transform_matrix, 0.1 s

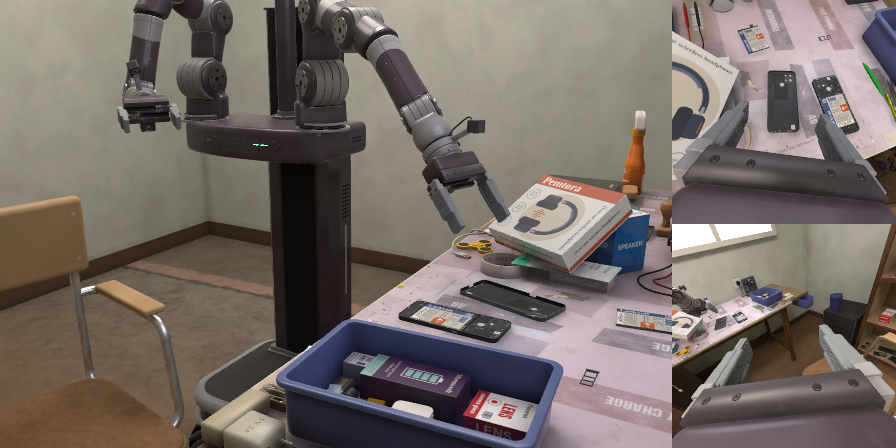R 396 -18 258, 57 80 -21, 81 -58 -1, 94. L 311 673 126, 28 64 -72, 90 -44 -3, 94. Camera 1339 1031 423, -81 -51 -28, -53 85 -1
right matrix: 0.130 0.813 0.567 0.396 0.165 -0.582 0.796 -0.018 0.978 -0.010 -0.210 0.258; gripper: 0.094
left matrix: 0.333 0.900 0.283 0.311 0.636 -0.436 0.637 0.673 0.696 -0.032 -0.718 0.126; gripper: 0.094

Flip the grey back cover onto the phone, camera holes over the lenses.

right matrix: 0.129 0.814 0.567 0.396 0.163 -0.581 0.797 -0.018 0.978 -0.010 -0.208 0.258
left matrix: 0.279 0.922 0.269 0.321 0.617 -0.386 0.685 0.684 0.736 -0.025 -0.677 0.110
